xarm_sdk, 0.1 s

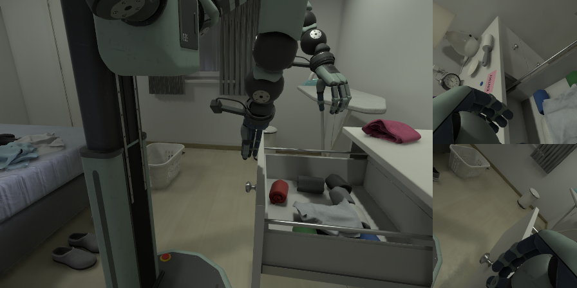R 279 -54 858, -12 0 -99, -3 100 0, 6, tips 13 30 104, 17 48 105, 4 49 105, -10 49 102. L 486 90 950, 5 0 -100, -46 89 -2, 33, tips 12 -17 105, 17 -62 105, 3 -62 106, -10 -62 102. Base. Camera 320 -607 1066, -19 93 -32, 98 20 0
right.set_servo_cartesian([278.6, -54.2, 857.7, 179.9, -6.7, -178.0])
right.set_gripper_position(60)
right.move_thumb(12.6, 30.2, 104.3)
right.move_index(17.3, 47.9, 105.0)
right.move_middle(3.7, 49.1, 105.2)
right.move_ring(-10.5, 49.4, 102.1)
left.set_servo_cartesian([485.5, 90.5, 949.6, -178.6, 2.7, -152.8])
left.set_gripper_position(343)
left.move_thumb(12.5, -16.6, 104.5)
left.move_index(17.3, -61.8, 105.3)
left.move_middle(3.2, -61.8, 105.6)
left.move_ring(-10.4, -62.2, 101.8)
base.move(0.0, 0.0, 0.0)

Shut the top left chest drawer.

right.set_servo_cartesian([263.3, -53.4, 823.1, 179.9, -7.9, -177.5])
right.set_gripper_position(63)
right.move_thumb(12.7, 30.3, 105.0)
right.move_index(17.3, 49.0, 105.3)
right.move_middle(3.7, 49.5, 105.2)
right.move_ring(-10.5, 49.6, 102.1)
left.set_servo_cartesian([471.0, 120.2, 965.2, -181.0, 0.3, -144.8])
left.move_thumb(12.7, -16.6, 104.4)
left.move_index(17.2, -61.7, 105.3)
left.move_middle(3.6, -62.3, 105.4)
left.move_ring(-10.4, -62.3, 101.8)
base.move(0.0, 0.1, 0.0)
